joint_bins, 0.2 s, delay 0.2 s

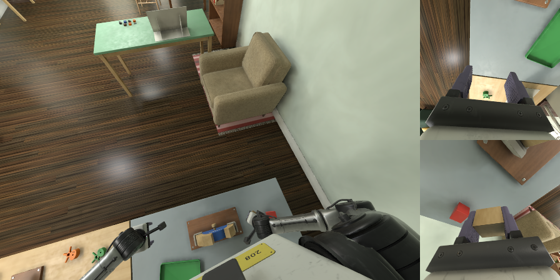R joints -16 45 -70 113 -8 -71 -50, 50 -217 130, 8 -11 -99, 77 64 0, 43. L joints 1 62 -60 125 30 -70 -35, 206 295 229, 0 0 -100, -99 14 0, 64. Torso joints 642. Base. Camera 215 -24 1008, 38 -16 -91, -39 -92 0

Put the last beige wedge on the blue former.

121 114 137 135 134 123 151 90 128 128 128 128 128 128 128 174 128 128 128 128
